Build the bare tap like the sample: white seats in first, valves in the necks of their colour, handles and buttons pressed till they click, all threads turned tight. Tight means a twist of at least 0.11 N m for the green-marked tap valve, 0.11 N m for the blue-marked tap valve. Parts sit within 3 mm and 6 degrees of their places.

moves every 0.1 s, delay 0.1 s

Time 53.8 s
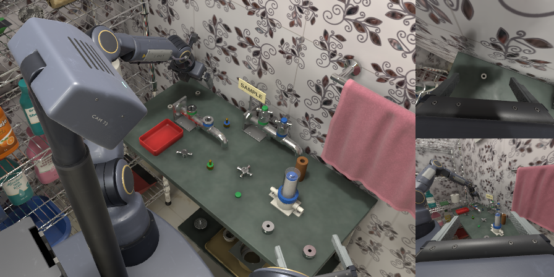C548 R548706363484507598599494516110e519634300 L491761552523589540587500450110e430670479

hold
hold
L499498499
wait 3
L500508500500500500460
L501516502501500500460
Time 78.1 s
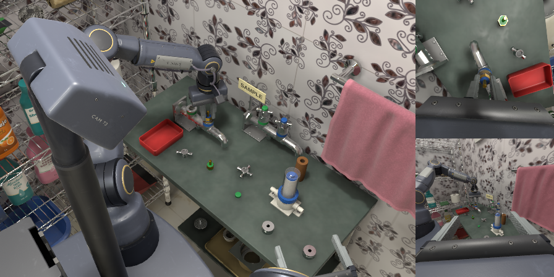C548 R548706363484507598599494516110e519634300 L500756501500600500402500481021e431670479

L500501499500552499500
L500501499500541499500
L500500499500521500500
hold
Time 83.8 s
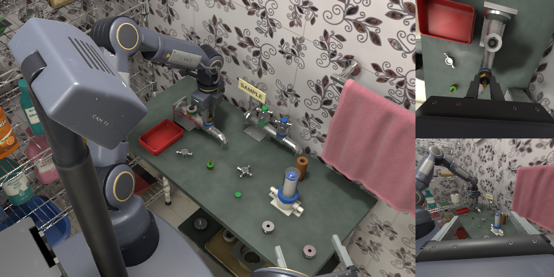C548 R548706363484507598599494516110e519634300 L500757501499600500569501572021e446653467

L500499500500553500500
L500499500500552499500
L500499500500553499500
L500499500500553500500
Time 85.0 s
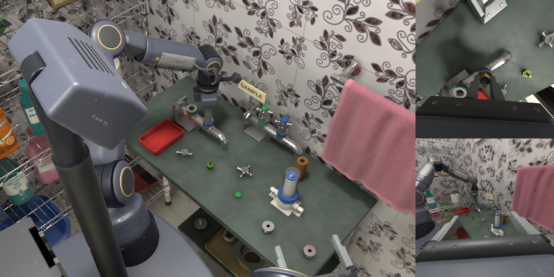C548 R548706363484507598599494516110e519634300 L500757501500600500489500401021e435664476

L500499499500553500500
L500499499500553500500
L500499499500553499500
L500499499500552499500
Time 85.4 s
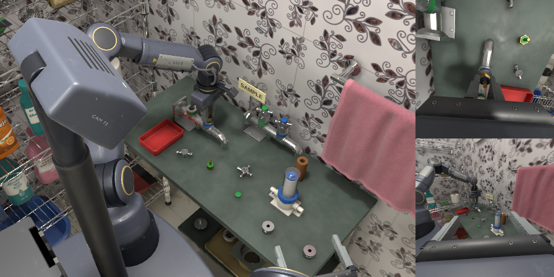C548 R548706363484507598599494516110e519634300 L500757501500600500427500431021e432667478

L500499499500553500500
L500499499500553500500
L500499499500553500500
L500499499500541500500e494511505
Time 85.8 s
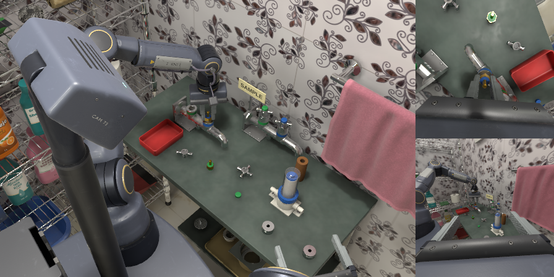C548 R548706363484507598599494516110e519634300 L500757501500600500400500503021e430671480

L500499499500520500500
hold
hold
L500498499500500500511
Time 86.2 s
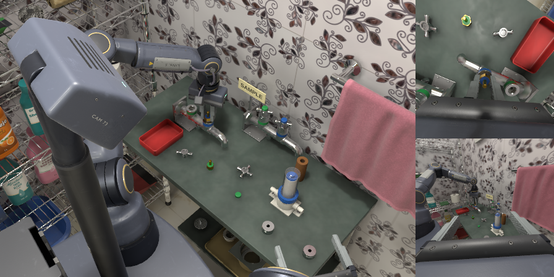C548 R548706363484507598599494516110e519634300 L500757501500600500408500540021e428674481

hold
hold
L499499499
L499500499500496500500
L499500500500479500500
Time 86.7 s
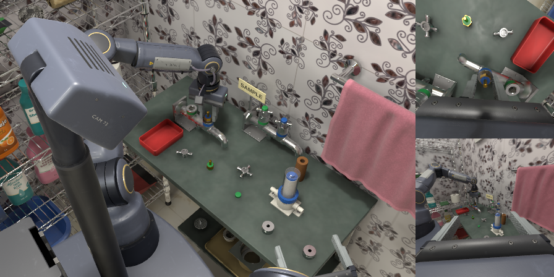C548 R548706363484507598599494516110e519634300 L501757501500600500408500540032e428674481

L499499500500460500500
L499499499500451500500
L499499499500449500500
L500499499500450500500
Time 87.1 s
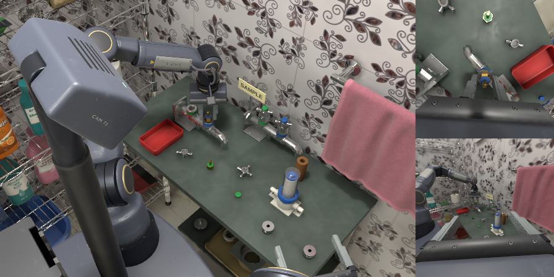C548 R548706363484507598599494516110e519634300 L500757501500600500400500491032e430671480

L499499499500450500500
L500499499500450500500
L499499499500448500500
L500499500501448500500
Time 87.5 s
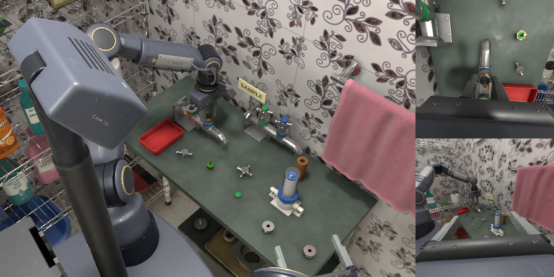C548 R548706363484507598599494516110e519634300 L500757501500600500441500419032e433666477

L499499500501449500500
L499499499500450500500
L499499499500450500500
L500499499500450500500
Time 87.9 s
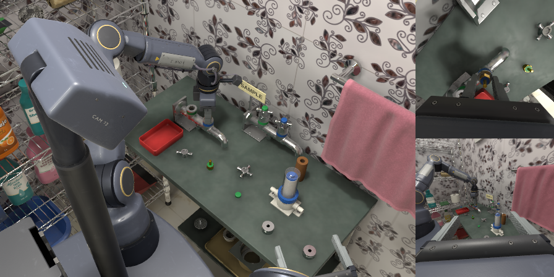C548 R548706363484507598599494516110e519634300 L500757501500600500505500400032e436662475

L500499499500449500500
L499499500501449500500
L499499500501449500500
L499499499500450500500
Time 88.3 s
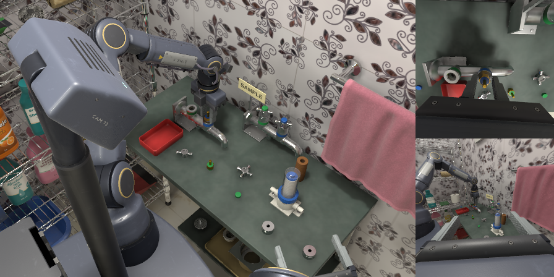C548 R548706363484507598599494516110e519634300 L500757501500600500573501431032e439659472

L500499499500450500500
L500499499500449500500
L499500499500449500500
L499500500500450500500
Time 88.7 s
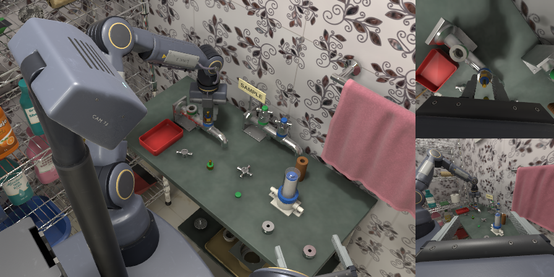C548 R548706363484507598599494516110e519634300 L500757501499600500600501500032e443656470

L499499500500453500500
L499499499500471500500
L500499499
hold
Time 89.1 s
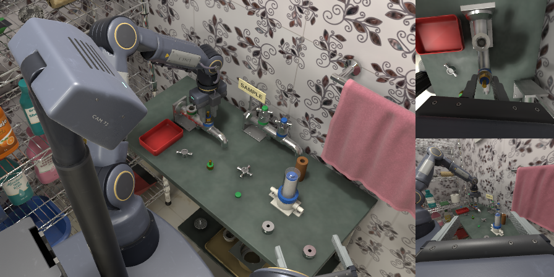C548 R548706363484507598599494516110e519634300 L500757501500600499581501559032e445654467

L499499500500500500500
L499499499501500500486
hold
hold
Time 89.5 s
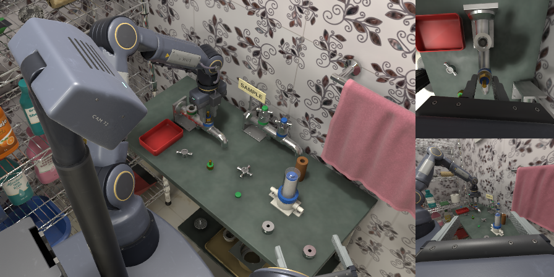C548 R548706363484507598599494516110e519634300 L500757501500600500580500560032e445654467

hold
hold
hold
hold
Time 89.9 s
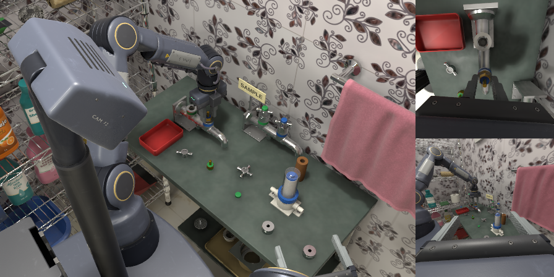C548 R548706363484507598599494516110e519634300 L500757501500600500580500560023e445653467

hold
L499500500500503500500
L499500500500521500500
L499500500500541500500
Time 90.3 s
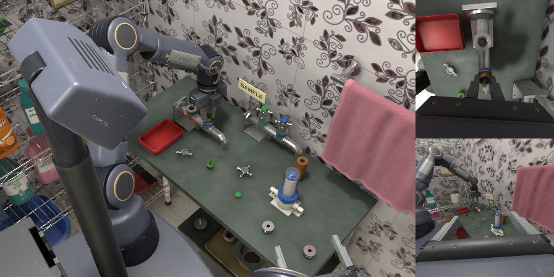C548 R548706362484507598599494516110e519634300 L500757501500600500584500555021e445654467

L499500500500550500500e489509509
L499500500500551500500
L500500500500552500500
L500500500500551500500
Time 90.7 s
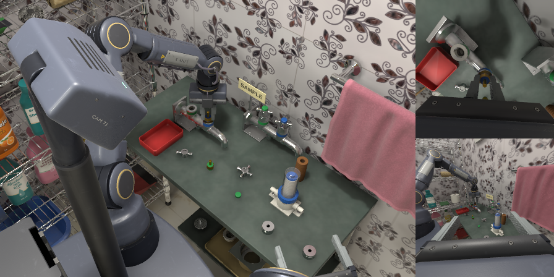C548 R548706362484507598599494516110e519634300 L500757501500600500599500484021e441657470

L500499500500552500500
L500499500500551500500
L500499500500551500500
L500499500500553500500
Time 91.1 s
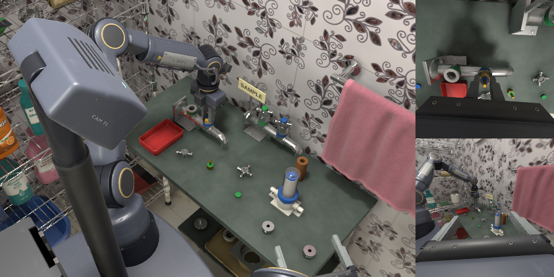C548 R548706363484507598599494516110e519634300 L500757501499600500559501420021e438660473

L500499500500551499500
L500499500500551499500
L500499500500552500500
L500499499500551500500
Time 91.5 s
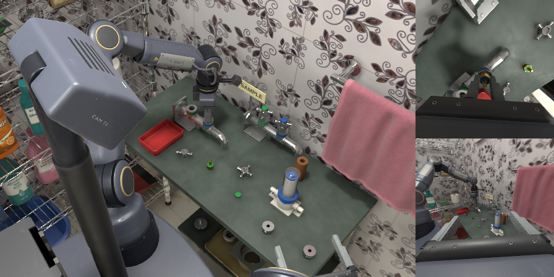C548 R548706363484507598599494516110e519634300 L500757501500600500477500403021e434664476

L500499499500552500500
L500499499500552500500
L500499499500551500500
L500499499500552500500
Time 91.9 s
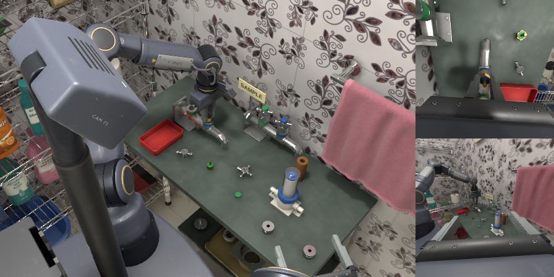C548 R548706363484507598599494516110e519634300 L500757501500600500421500439021e432667478

L500499499500552500500
L500499499500552500500
L500499499500552500500
L500499499500548500500
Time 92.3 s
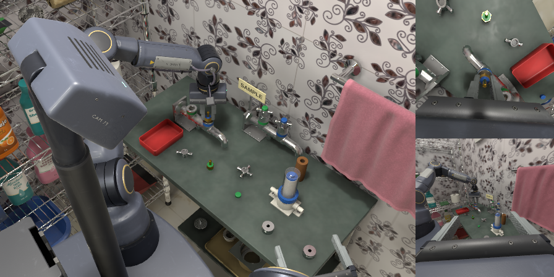C548 R548706363484507598599494516110e519634300 L500757501500600500401500512021e429672480

L500499499500530500500
L499499499500510500500
hold
hold
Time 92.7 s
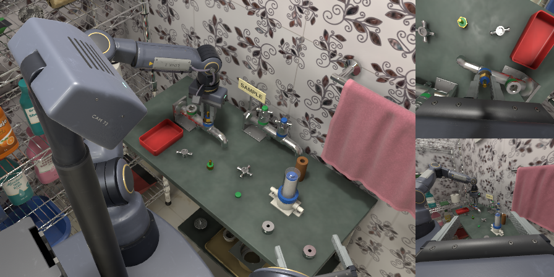C548 R548706363484507598599494516110e519634300 L500757501500600500412500547021e428674481

L499499499500500500511
hold
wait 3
L500499499
L500499499500488500500
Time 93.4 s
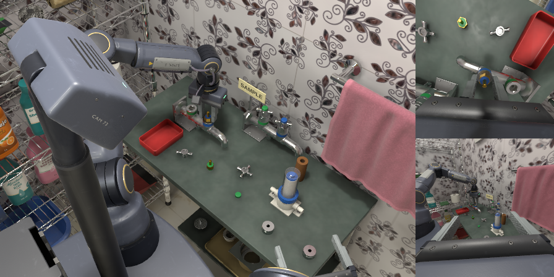C548 R548706363484507598599494516110e519634300 L500757501500600500412500547032e428674481

L500499499500467500500
L500499500500452500500
L499499500500447500500e503492496
L499499499500446499500
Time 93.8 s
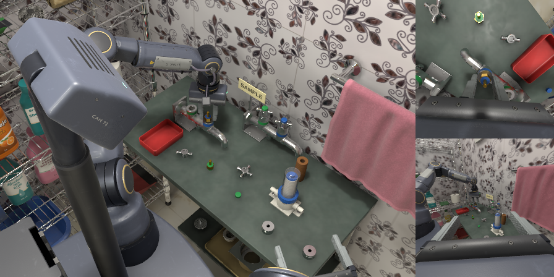C548 R548706363484507598599494516110e519634300 L500757501500600500400500496032e430671480

L499500499500447499500
L500499499500447500500
L500499499500446500500
L499499500500446500500
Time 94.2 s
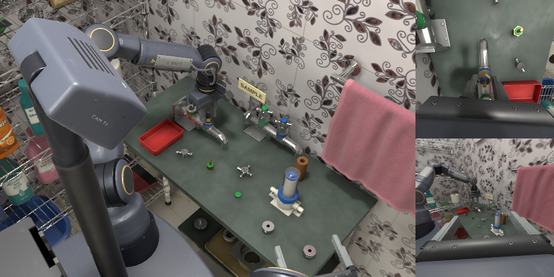C548 R548706363484507598599494516110e519634300 L500757501500600500434500425032e433666477

L499499500500447500500
L500499499500446500500
L500499499500447500500
L499499499500447500500
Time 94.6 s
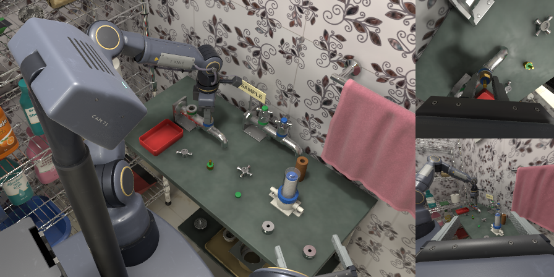C548 R548706363484507598599494516110e519634300 L500757501500600500498500400032e435663475

L499499499500447500500
L499499499500447500500
L500499500500447500500
L500499500500446500500
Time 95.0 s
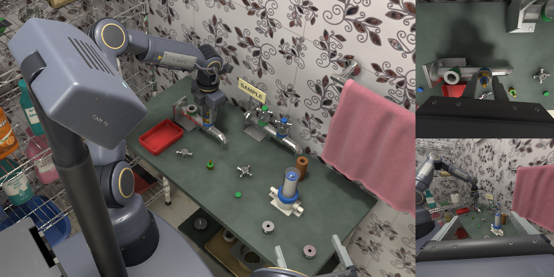C548 R548706363484507598599494516110e519634300 L500757501500600500570500429032e438659473

L499499499500447500500
L499499499500446500500
L499499499500447500500
L500499499500447500500
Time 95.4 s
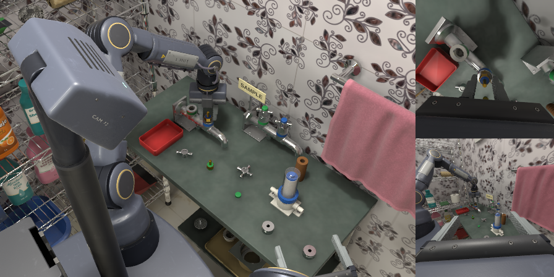C548 R548706363484507598599494516110e519634300 L500757501500600500599500512032e443655469

L499499499500447501500
L499499500500447501500
L500499500500446500500
L500500499500447500500
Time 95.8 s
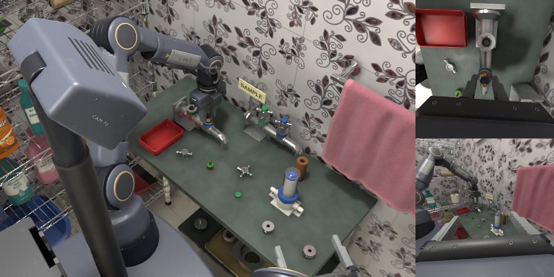C548 R548706363484507598599494516110e519634300 L500757501499600500567501574032e446653467

L499500499500446500500
L499499499500459500500
L499499500500480500500
hold
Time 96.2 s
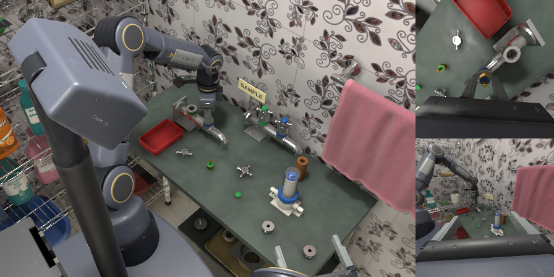C548 R548706363484507598599494516110e519634300 L500757501500600500501500600032e450651464

L499500499500500500500
hold
hold
L499499500500500500486
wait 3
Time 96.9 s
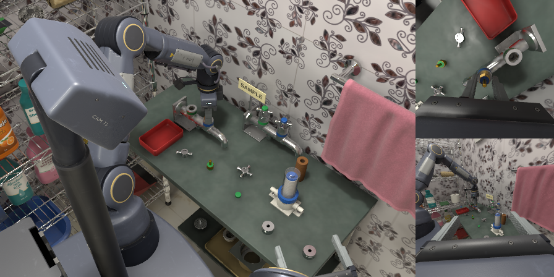C548 R548706363484507598599494516110e519634300 L500757501500600499496501600032e450651464

hold
hold
L500499499500512500500
L500499499500533500500
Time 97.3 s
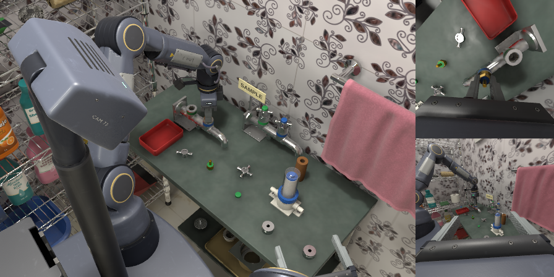C548 R548706362484507598599494516110e519634300 L500757501500600499496501600021e450651464

L500499499500548500500
L500499499500552500500
L500499499500553499500
L500499499500553499500
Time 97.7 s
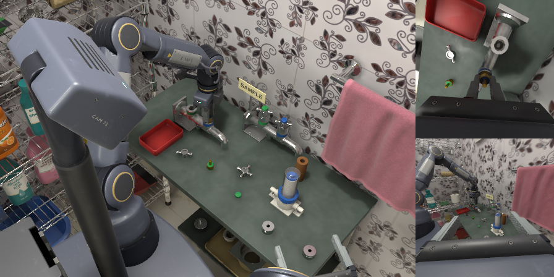C548 R548706363484507598599494516110e519634300 L500757501499600500564501577021e446653467

L500499499500553500500
L500499499500553500500
L500499499500554499500
L500499499500553499500
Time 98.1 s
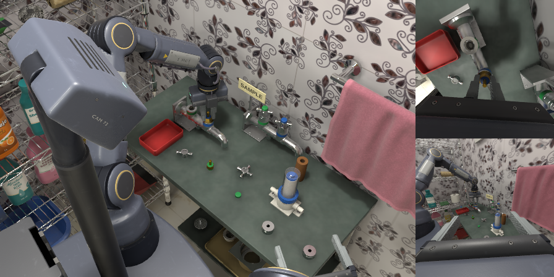C548 R548706363484507598599494516110e519634300 L500757501499600500598501518021e443655469

L500499499500553500500
L500499499500554500500
L500499499500553499500
L500499500500553499500
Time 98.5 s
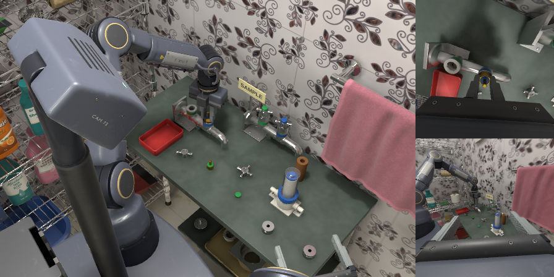C548 R548706363484507598599494516110e519634300 L500757501499600500581501442021e440658472

L500499499500554500500e490511508
L500499499500553500500
L500499499500554500500
L500499499500553500500
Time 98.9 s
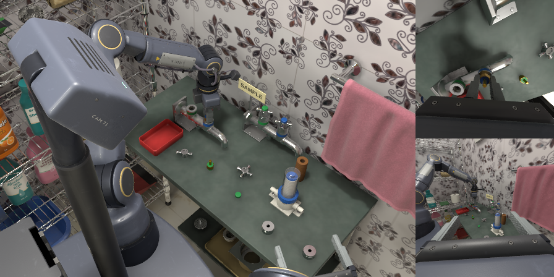C548 R548706363484507598599494516110e519634300 L500757501500600501505501400021e435663475

L500499499499554500500
L500499499499554500500
L500499499500553500500
L500499499500553499500
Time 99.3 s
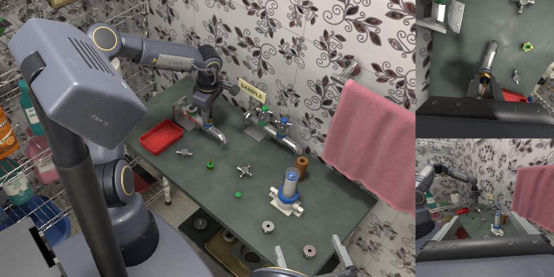C548 R548706363484507598599494516110e519634300 L500757501500600500439500421021e433667478

L500499499500554500500
L500498499500554500500
L500498499500554500500
L500498499500554500500
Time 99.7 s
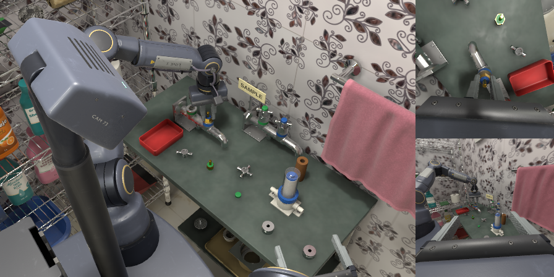C548 R548706363484507598599494516110e519634300 L500757501500600500400500498021e429672480

L500498499500542500500
L500498499500522500500
hold
hold
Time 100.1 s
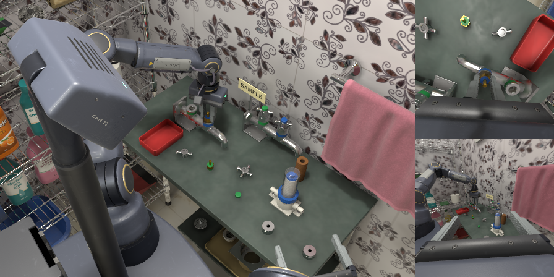C548 R548706363484507598599494516110e519634300 L500757501500600500410500543023e428674481

L500499499500501499518
hold
hold
hold
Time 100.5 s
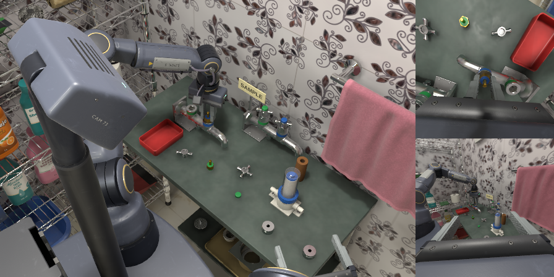C548 R548706363484507598599494516110e519634300 L501757501500600500410500544035e428674481

hold
hold
L499499500500496500500
L499499500500478500500
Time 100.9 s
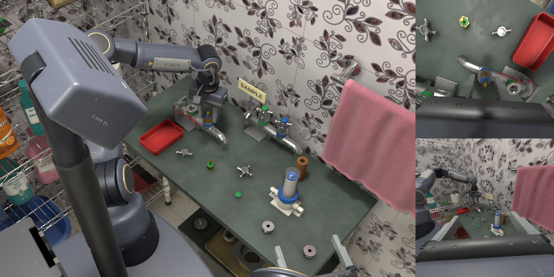C548 R548706363484507598599494516110e519634300 L501757501501600500410501544040e428674481

L499499499500459500500
L499499499500451500500
L499499499500448500500e505493497
L500499499500448500500
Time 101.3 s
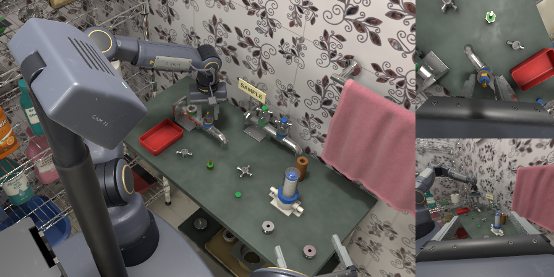C548 R548706363484507598599494516110e519634300 L500757501500600500401500486040e430671480

L499500499500448500500
L499499500500449500500
L500499499500448500500
L500499499500449500500
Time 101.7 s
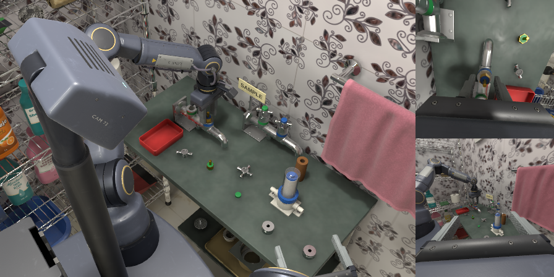C548 R548706363484507598599494516110e519634300 L500757501500600500440500420040e432667478

L499499500500449500500
L499499500500448500500
L499499499500448500500
L499499499500448500500
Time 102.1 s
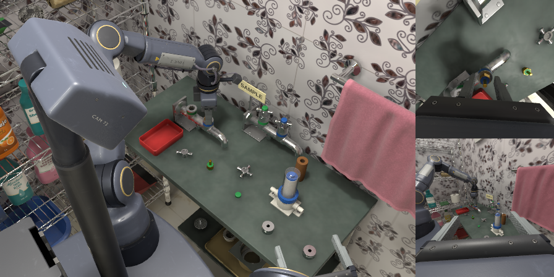C548 R548706363484507598599494516110e519634300 L500757501500600500513500401040e435663476

L500497499501452500500
L500485497501467500500
L500474492500484500500
L500473478500489500500
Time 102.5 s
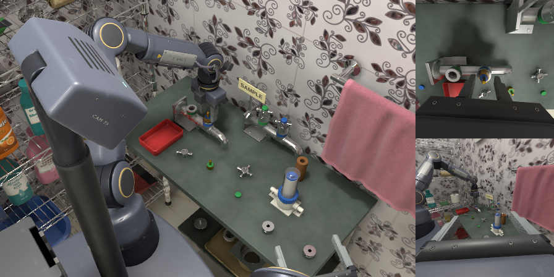C548 R548706363484507598599494516110e519634300 L500751500500600500567501426040e437657471

L501479462500486500500
L501490453500484500500
L502500452500484500500
L501512454500484500500
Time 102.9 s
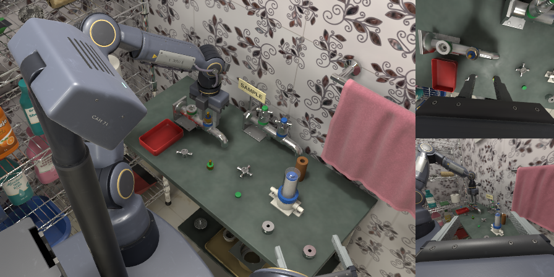C548 R548706362484507598599494516110e519634300 L501746484500600501580501441040e436650464

L501523460499483500500
L501534470499483500500
L500539482500485500500
L499534491500488500500
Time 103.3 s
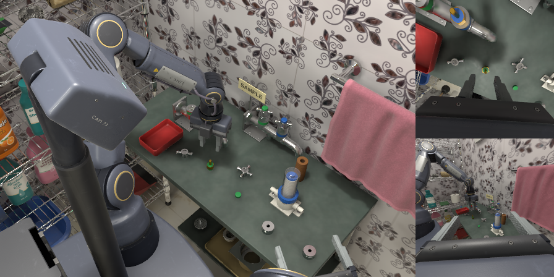C548 R548706362484507598599494516110e519634300 L502758469499600500593501462040e441648462

L499524497500491499500
L499512499500495499500
L499503500
hold
